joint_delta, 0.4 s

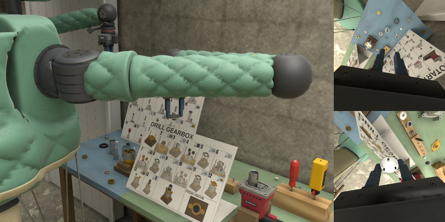R joints 98 67 -101 139 89 -86 14, 512 -270 329, 0 0 -100, 84 -54 0, 43. L joints 92 50 -76 123 -81 103 1, 624 174 478, 0 0 -100, 96 28 0, 25. Torso joints 744. Base. Camera -545 -955 762, 78 53 -32, 57 -82 1

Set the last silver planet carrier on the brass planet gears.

R480359509482492518623490 L499500500501499499501500 T501 B500500500
